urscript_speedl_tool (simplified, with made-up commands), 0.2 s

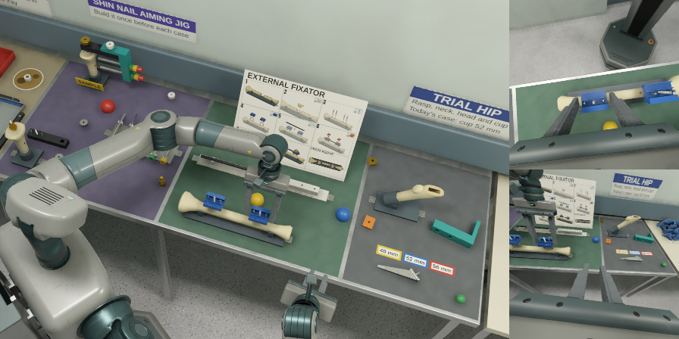R 251 1402 592, 30 64 70, 92 0 -39, 26. L 106 1529 853, -9 96 -28, -95 0 30, 74. Base. Camera 1635, 5 83 55, 100 -6 0

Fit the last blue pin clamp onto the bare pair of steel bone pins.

right: speedl(in_tool([0.000, 0.000, 0.000, 0.00, 0.00, 0.00]), a=5)
right: rq_move(204)
left: speedl(in_tool([-0.002, -0.002, -0.005, 0.00, 0.00, 0.00]), a=5)
left: rq_move(108)
set_base([0.000, 0.000, 0.00])
